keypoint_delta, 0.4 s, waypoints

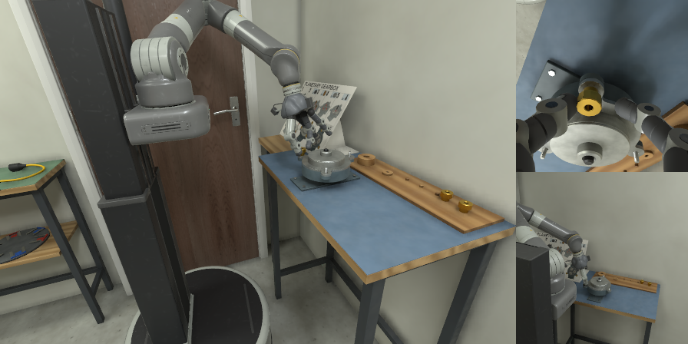R 140 282 821, 19 97 -18, 68 0 73, 37, tips 0 -37 177, 30 125 157, 0 24 178, -30 125 157. Camera 372, -3 41 91, 100 7 0

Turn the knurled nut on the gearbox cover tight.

R462502495510500511495499497t500512498i500500501m500501500r500500501
